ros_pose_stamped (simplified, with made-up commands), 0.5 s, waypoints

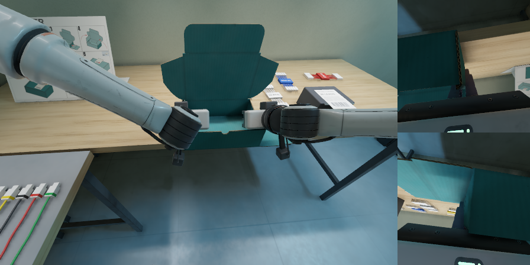R 585 -168 800, 79 8 -60, -10 100 1, 2. L 557 60 824, 82 8 -56, -10 100 1, 9. Base. Head 1 46. Camera 149 2 1160, 70 1 -72, 2 -100 0
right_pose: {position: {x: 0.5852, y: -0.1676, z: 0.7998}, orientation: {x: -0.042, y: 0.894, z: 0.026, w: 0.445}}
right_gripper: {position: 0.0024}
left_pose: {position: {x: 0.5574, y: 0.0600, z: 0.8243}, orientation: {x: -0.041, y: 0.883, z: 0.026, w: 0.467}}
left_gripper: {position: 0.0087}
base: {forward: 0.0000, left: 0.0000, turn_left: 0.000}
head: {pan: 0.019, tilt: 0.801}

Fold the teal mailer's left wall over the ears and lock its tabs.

right_pose: {position: {x: 0.5844, y: -0.1697, z: 0.7901}, orientation: {x: -0.045, y: 0.900, z: 0.021, w: 0.433}}
right_gripper: {position: 0.0178}
left_pose: {position: {x: 0.5597, y: 0.0607, z: 0.8020}, orientation: {x: -0.049, y: 0.882, z: 0.027, w: 0.468}}
left_gripper: {position: 0.0079}
head: {pan: 0.021, tilt: 0.799}
